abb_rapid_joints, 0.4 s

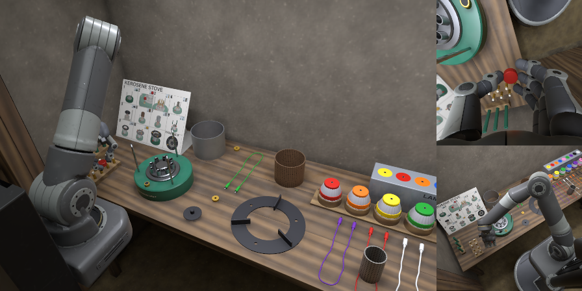R joints -2 39 48 116 -54 51 -95, 419 320 967, -2 1 -100, -91 40 2, 27, tips 0 -23 175, 30 20 177, 0 27 178, -30 20 177. Torso joints 835. Base. Camera -260 -648 1764, 69 43 -58, 47 -88 -8
MoveAbsJ [-1.7,39.0,48.1,115.6,-54.0,51.2,-95.3], vmax, fine, tool0;
g_MoveTo 26.7;
Set_thumb [0.0,-23.1,175.2];
Set_index [30.3,20.3,176.5];
Set_middle [0.0,26.9,178.4];
Set_ring [-30.3,20.3,176.5];
Set_torso [834.6];
Set_base [0.0,0.0,0.0];

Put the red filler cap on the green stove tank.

MoveAbsJ [11.5,32.8,49.0,121.8,-47.5,48.1,-93.7], vmax, fine, tool0;
g_MoveTo 12.1;
Set_thumb [0.0,-20.2,174.3];
Set_index [30.3,20.1,176.5];
Set_middle [0.0,19.3,176.4];
Set_ring [-30.3,20.1,176.5];
